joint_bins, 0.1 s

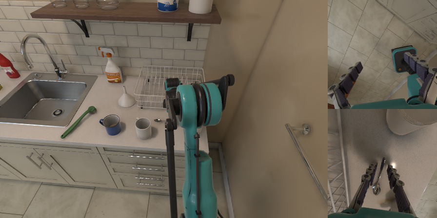R joints 34 36 130 -2 90 105, 487 -498 20, -3 -2 -100, -65 76 0, 32. L joints 19 26 101 0 90 -19, 579 363 196, 0 0 -100, 0 -100 0, 116. Torso joints 164. Camera 37 -53 763, 53 -45 -71, -65 -76 0

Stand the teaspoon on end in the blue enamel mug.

128 128 128 128 128 128 0 128 128 128 128 128 128 255 128
